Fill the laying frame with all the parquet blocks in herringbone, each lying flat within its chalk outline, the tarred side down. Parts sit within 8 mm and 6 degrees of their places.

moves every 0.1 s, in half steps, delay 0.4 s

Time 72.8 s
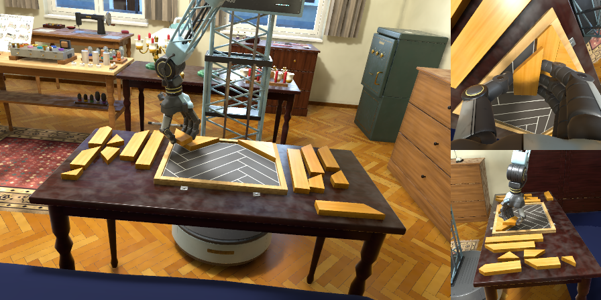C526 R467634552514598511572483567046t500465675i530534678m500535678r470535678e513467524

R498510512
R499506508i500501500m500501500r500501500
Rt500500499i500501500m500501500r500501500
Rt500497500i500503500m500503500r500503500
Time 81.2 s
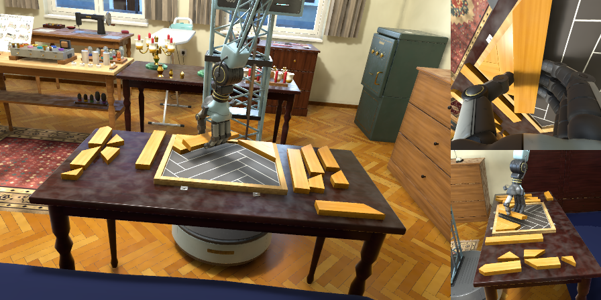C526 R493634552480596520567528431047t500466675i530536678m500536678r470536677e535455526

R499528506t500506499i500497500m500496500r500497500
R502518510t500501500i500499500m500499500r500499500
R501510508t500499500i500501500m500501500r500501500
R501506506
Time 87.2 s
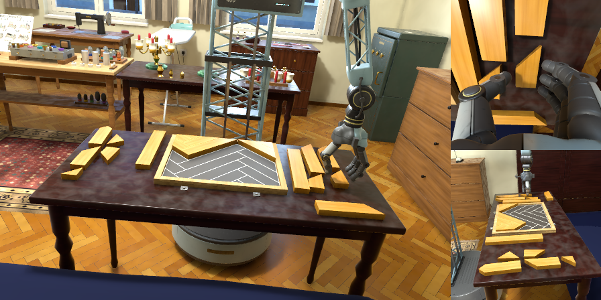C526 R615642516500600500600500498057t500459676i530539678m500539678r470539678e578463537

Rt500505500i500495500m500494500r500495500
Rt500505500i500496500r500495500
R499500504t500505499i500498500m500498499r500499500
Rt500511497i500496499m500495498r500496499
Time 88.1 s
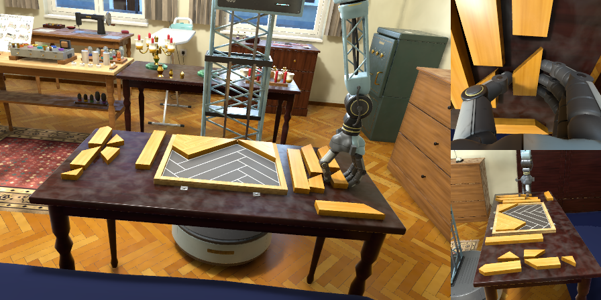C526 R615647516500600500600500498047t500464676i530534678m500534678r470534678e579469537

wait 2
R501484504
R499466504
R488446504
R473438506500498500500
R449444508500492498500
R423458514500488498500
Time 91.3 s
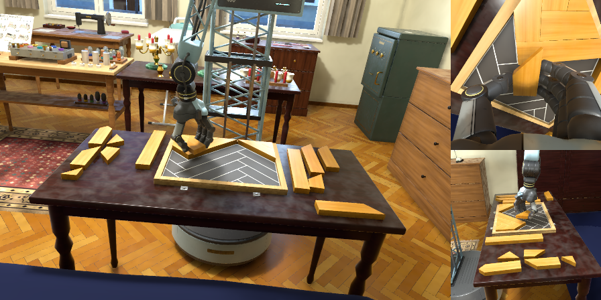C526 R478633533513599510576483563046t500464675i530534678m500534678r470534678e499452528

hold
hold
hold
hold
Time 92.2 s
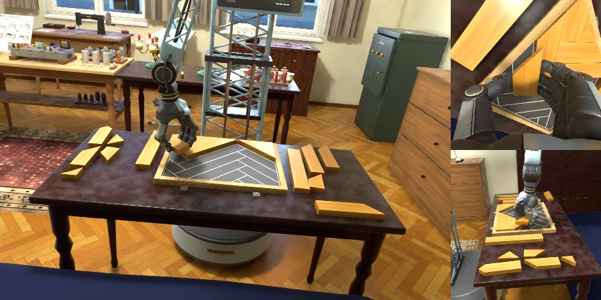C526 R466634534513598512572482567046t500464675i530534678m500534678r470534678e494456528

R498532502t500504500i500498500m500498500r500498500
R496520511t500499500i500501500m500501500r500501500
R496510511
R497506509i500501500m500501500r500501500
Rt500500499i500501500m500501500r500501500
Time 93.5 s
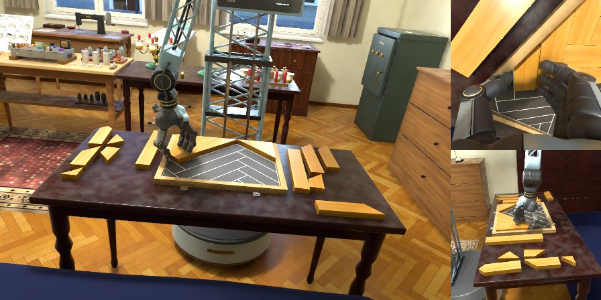C526 R465640535513598512572482567055t500460676i530538678m500538678r470538678e492461528

R468486529497526505500
R454486540495542507500t500501500e442486519
R439490552494556511500e422486529
R431498560494564513500e427496528
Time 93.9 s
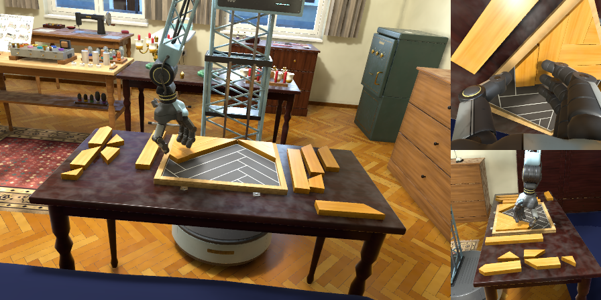C526 R464635535513599511573483566057t500459676i530539678m500539678r470538678e492457528

R434504557494562513500e445510521
R441510552496556513500e465518512
R456510543498542511500
R471508531499528508500
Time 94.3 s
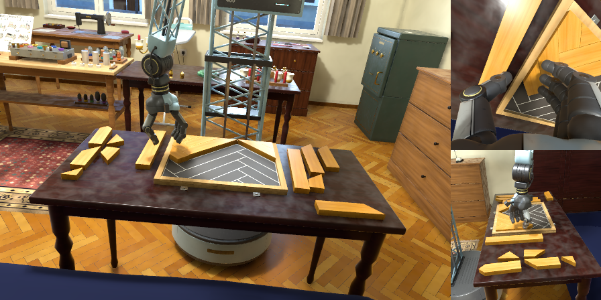C526 R452632543509600504592490538056t500460676i530539678m500539678r470539678e477451534

R487506518501514504500
hold
hold
R505502503500500500500
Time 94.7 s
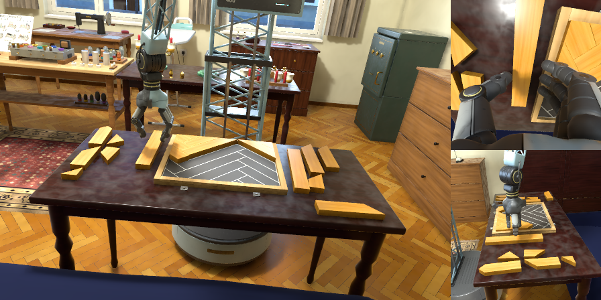C526 R440634553501600499600499500056t500460676i530539678m500539678r470539678e469454537

R505504503
R503524506
R501546506
R503554504
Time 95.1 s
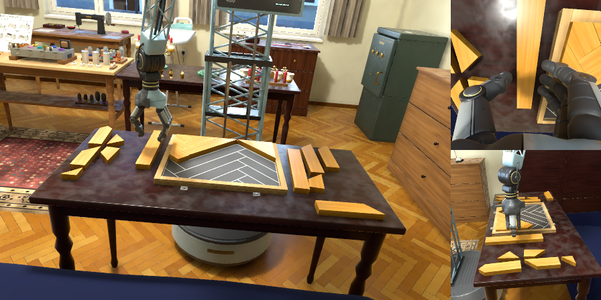C526 R439634553500600500600500498056t500460676i530539678m500539678r470539678e468454537

R503552504
R503540506
R503526504t500501500i500498500m500499500r500499500
R505514505t500505500i500495500m500495500r500496500
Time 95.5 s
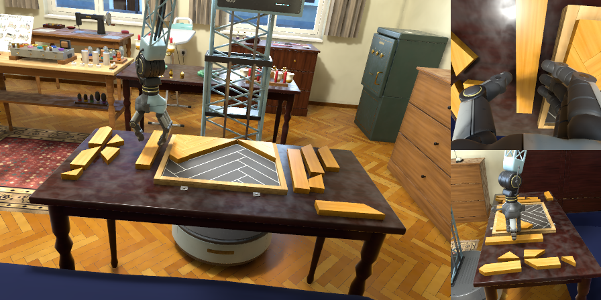C526 R439640553500600500600500498056t500460676i530539678m500539678r470539678e468459537

hold
Rt500505500i500499500m500495500r500496500
R503502504t500500501i500501500m500499500r500496500
Rt500502500i500499500m500499500r500499500
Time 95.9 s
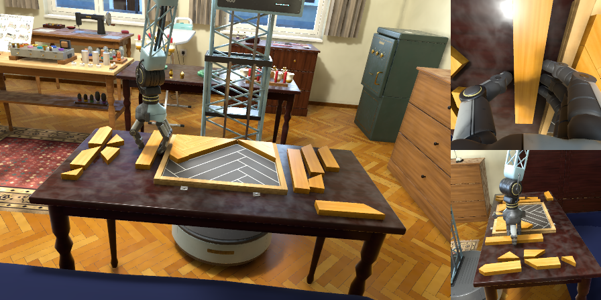C526 R439648553500600500600500498055t500460676i530538678m500538678r470539678e468467536

Rt500508498i500495499m500496499r500498499
Rt500514496i500492498m500493498r500495499
Rt500516496i500492498m500492498r500494499
Ri500492498m500492498r500493499
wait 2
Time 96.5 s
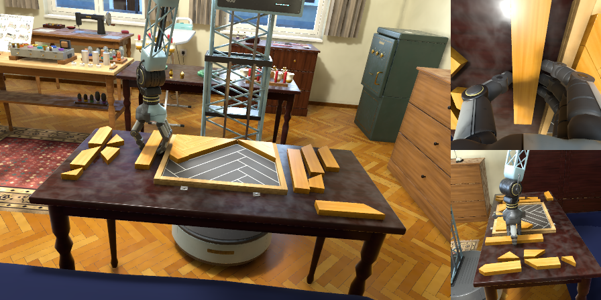C526 R439648553500600500600500498047t500464676i530534678m500534678r470535678e469468535

R505500505
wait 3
R503484506
R505466505
R513446504500504502500
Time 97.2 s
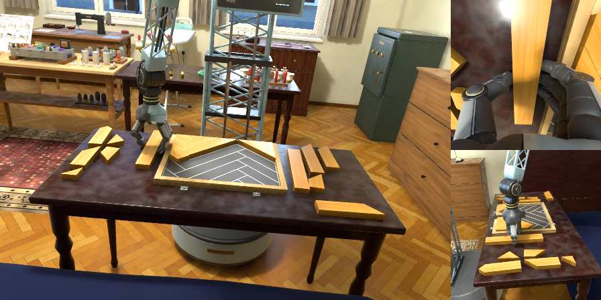C526 R439648553500600500600500498046t500465676i530534678m500534678r470534678e469468535

R527436502500508502500
R554440495501516506500
R576452492501524508500
R593470489502530512500
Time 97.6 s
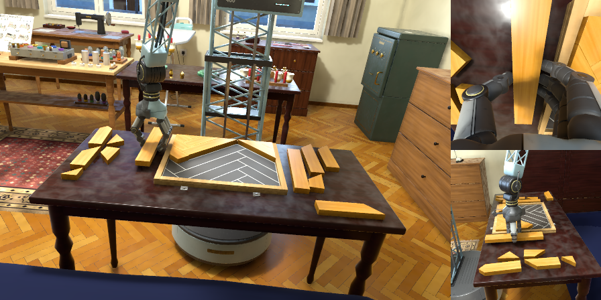C526 R439643553500600500600500497046t500465676i530534678m500534678r470534678e469465535

R600486490504534514500
R607496487504538514500
R613500484506540513500
R617504483506542513500
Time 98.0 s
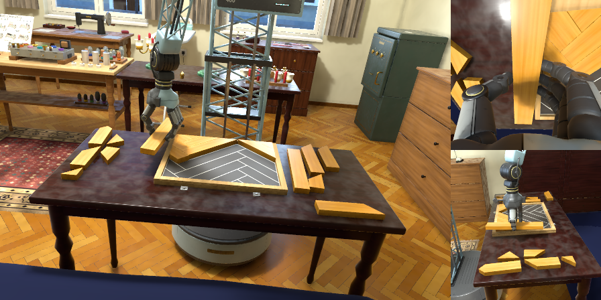C526 R451631551495600500598505483046t500465676i530534678m500534678r470534678e483453532

R619510483508542513500
R613516484508540513500
R601518484508536511500
R581516487507528507500
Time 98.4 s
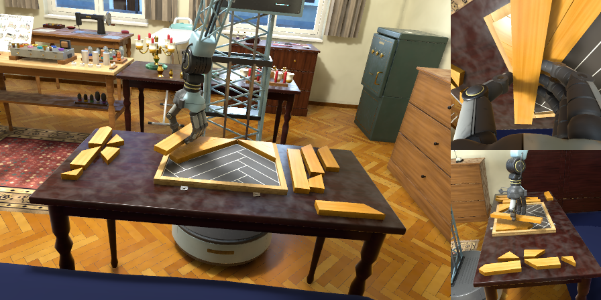C526 R477630547484598508586517453046t500465676i530534678m500534678r470534678e518451526

R557512491505518503500
R532508497502510502500
R512504500
hold
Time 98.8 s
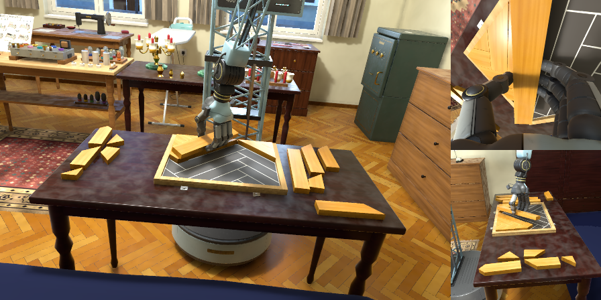C526 R498633543480596518569527433046t500465676i530534678m500534678r470535678e535452526

hold
hold
hold
R500500502
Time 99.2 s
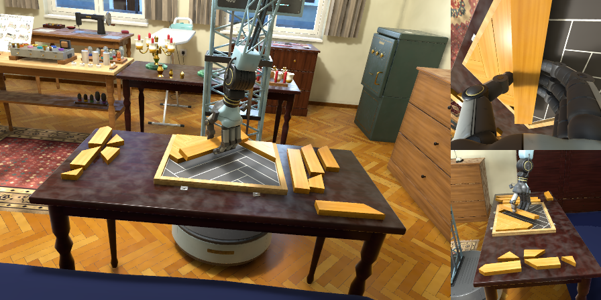C526 R503634543479596520566529430046t500465676i530534678m500534678r470535678e537453527

R498500500
hold
hold
R501502504
R501512504
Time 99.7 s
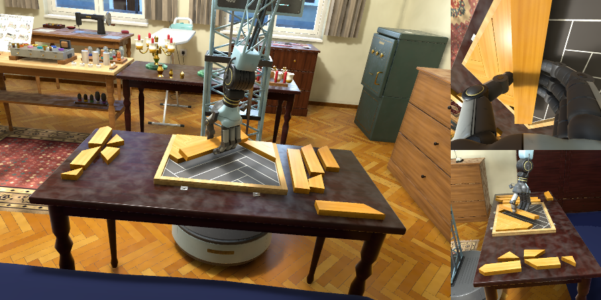C526 R503634543480596520566529431046t500465676i530534678m500534678r470535678e537453527

R501526504
R501530504
R501528504t500511497i500494499m500494499r500494499
R499520506t500504499i500498500m500498500r500498500
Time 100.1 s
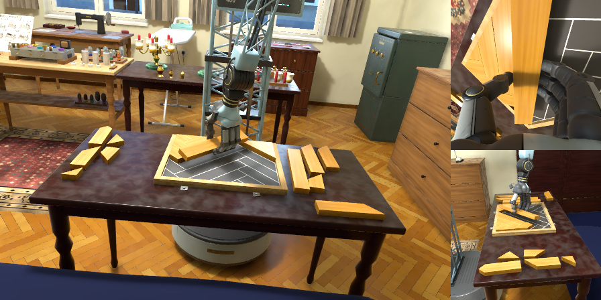C526 R502634543480596520566529431046t500465676i530534678m500534678r470535678e537453526

R499514508t500499500i500501500m500501500r500501500
R501508506500500498500
Rt500499500i500501500m500501500r500501500
Rt500498500i500501500m500501500r500501500
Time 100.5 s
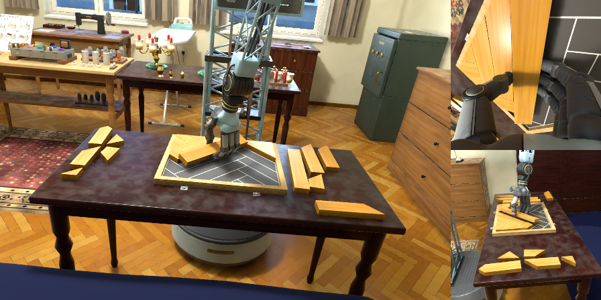C526 R502641543480596521566529431047t500465676i530535678m500535678r470535678e537460525

Rt500496500i500504500m500503500r500504500
Rt500496500i500503500r500503500
hold
hold
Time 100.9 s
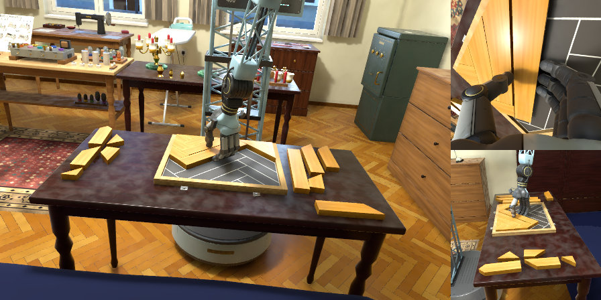C526 R502642544480596521566528431049t500463676i530536678m500536678r470536678e536461525

R495500509
R492500513t500499500
R490500514
R492502513
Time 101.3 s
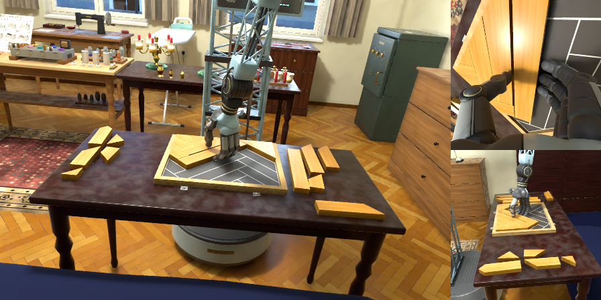C526 R502642544480596521566528431055t500460676i530539678m500538678r470539678e536461525

R496502511
hold
hold
R502486500
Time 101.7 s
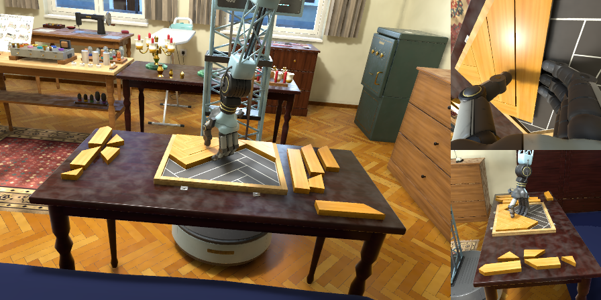C526 R501642546481596520566528431057t500459676i530539678m500539678r470539678e535461525

R508470497
R516468499500498500500
R527476504500496500500t500498500i500501500m500502500r500501500
R550478506498492498500t500497500i500502500m500503500r500503500
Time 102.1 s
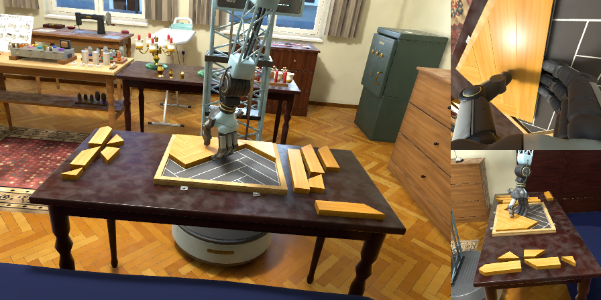C526 R501641546481596521566528431057t500459676i530540678m500540678r470540678e535460525

R574478508495486497500
R600482515495480495500i500502500r500502500
R616486516495478495500
R620490517495476495500
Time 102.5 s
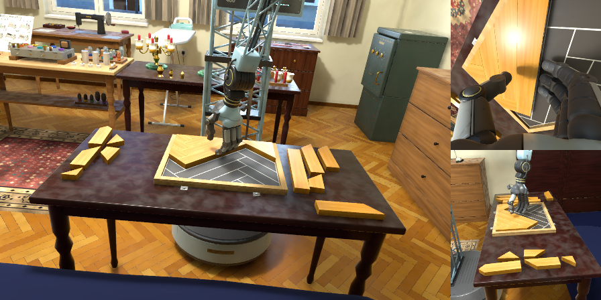C526 R507634546481596519569527433059t500458676i530540678m500540678r470540678e541453527

R620492517495476493500
R618494518495476493500
R620494513496478490500
R620498515496478490500
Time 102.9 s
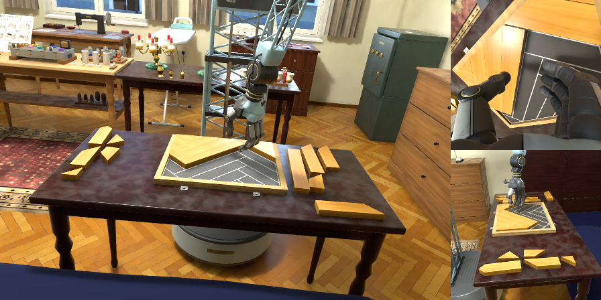C526 R527631548482597513578523442062t500457676i530541678m500542678r470542678e558450532

R618500516497476492500
R618504518497476492500
R620506515496476490500
R618508516496476490500
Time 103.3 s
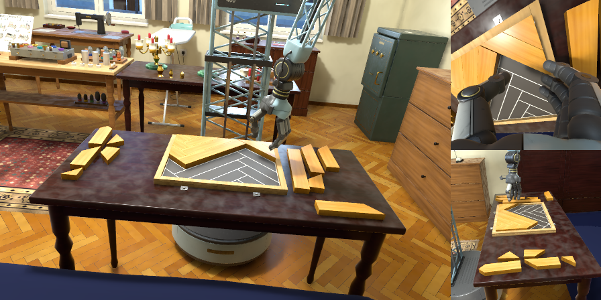C526 R553629551485599507588516455062t500457676i530542678m500542678r470542678e581447542

R620510515496476490500
R620512517498476490500
R618514516498478490500
R607516513499480492500
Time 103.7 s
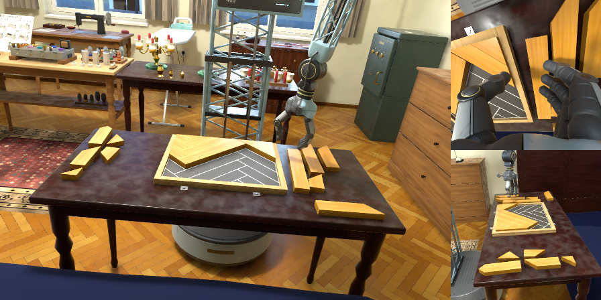C526 R582630554491600502596509474062t500457676i530542678m500542678r470542678e601446557

R595514513499482492500
R573510511499486494500
R548508507499492496500
R523504504500496498500
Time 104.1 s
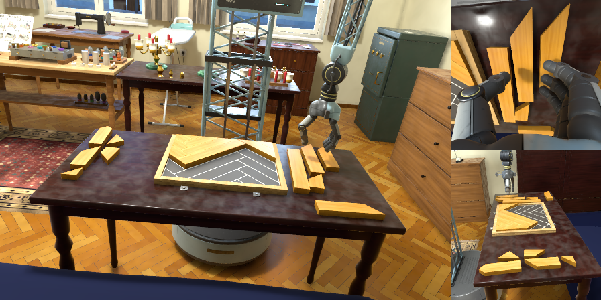C526 R604632556496600500599504488062t500457676i530542678m500542678r470542678e609447564

hold
hold
hold
R501518504500500498500
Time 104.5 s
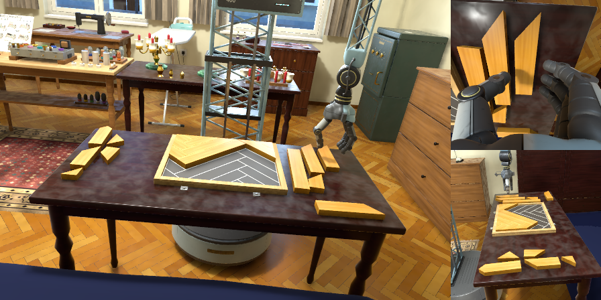C526 R618634558499600500600501497062t500457676i530542678m500542678r470542678e614449569

R501536506
R501542506
R501536504
R500528502
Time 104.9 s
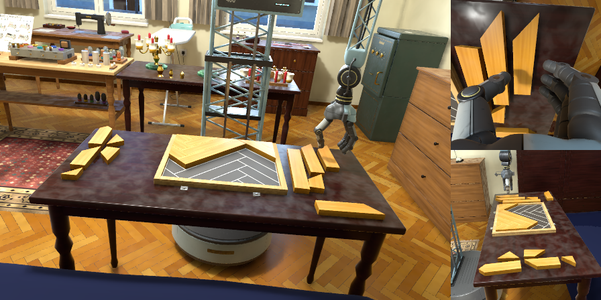C526 R619634558500600500600500498062t500457676i530542678m500542678r470542678e614449569

R500518502
R507510503
R511504502
R509504503
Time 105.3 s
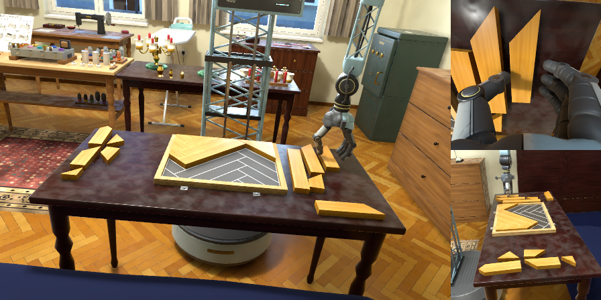C526 R619642558500600500600500498062t500457676i530542678m500542678r470542678e616456568

R505506503i500498500m500498500r500498500
R501510504t500501500i500499500m500499500r500499500
R500514502t500506500i500498500m500497500r500497500
R498516502i500498500
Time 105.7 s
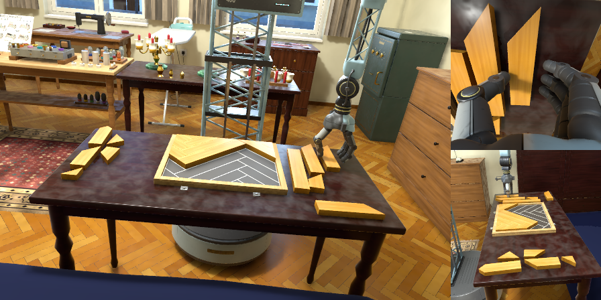C526 R620644558500600500600500498063t500456676i530542678m500542678r470542678e616459569

R498514502t500506500i500497500m500497500r500497500
R498510502t500507499i500496500m500496500r500496500
R498506502t500507498i500495499m500495499r500495499
R498504502t500508498i500495499m500495499r500495499
